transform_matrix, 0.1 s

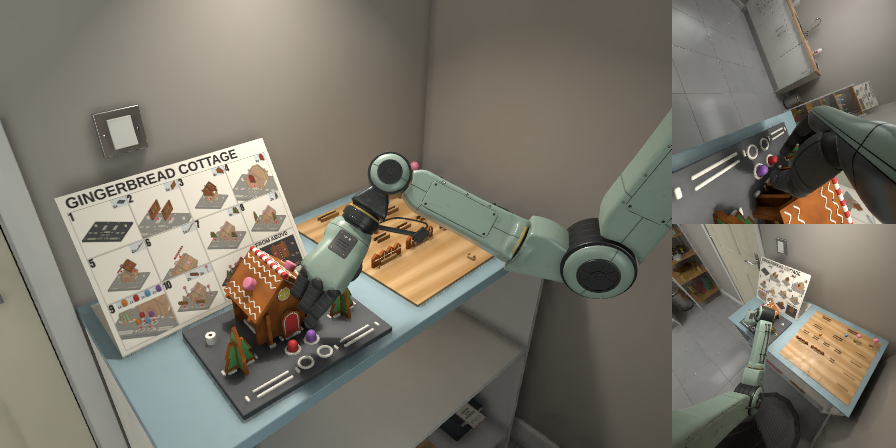R 368 481 81, 26 31 -91, -65 75 7, 14, tips 19 33 149, 21 79 150, 8 53 85, -13 49 77. Camera -253 689 631, 80 -32 -50, -39 -92 -4
matrix: -0.709 -0.654 0.264 0.368 -0.578 0.753 0.314 0.481 -0.404 0.070 -0.912 0.081; gripper: 0.014; thumb: 0.019 0.033 0.149; index: 0.021 0.079 0.150; middle: 0.008 0.053 0.085; ring: -0.013 0.049 0.077

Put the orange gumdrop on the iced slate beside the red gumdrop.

matrix: -0.758 -0.597 0.260 0.378 -0.528 0.797 0.293 0.461 -0.383 0.085 -0.920 0.119; middle: 0.008 0.053 0.088; ring: -0.013 0.049 0.079
